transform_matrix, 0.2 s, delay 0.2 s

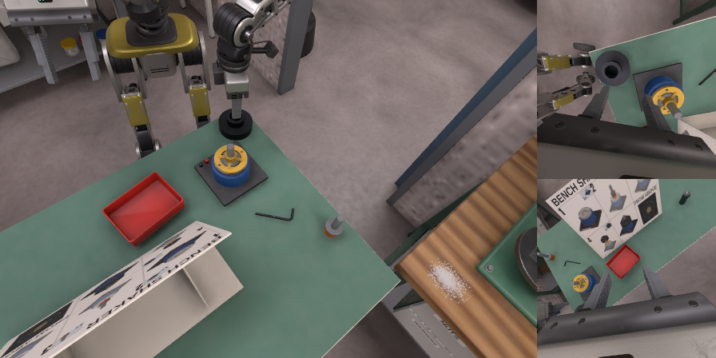R 480 -102 335, 57 -4 -82, -6 -100 0, 56. L 422 180 146, 0 0 -100, 100 -7 0, 58. Camera 947 69 741, -45 20 -87, 26 96 9
right matrix: 0.818 -0.056 0.573 0.480 -0.043 -0.998 -0.036 -0.102 0.574 0.005 -0.819 0.335; gripper: 0.056
left matrix: 0.072 0.997 0.000 0.422 0.997 -0.072 -0.001 0.180 -0.001 0.000 -1.000 0.146; gripper: 0.058

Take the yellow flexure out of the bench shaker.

right matrix: 0.818 -0.056 0.572 0.480 -0.043 -0.998 -0.036 -0.102 0.573 0.005 -0.819 0.335
left matrix: 0.071 0.997 0.000 0.502 0.997 -0.071 0.001 0.156 0.001 -0.001 -1.000 0.171
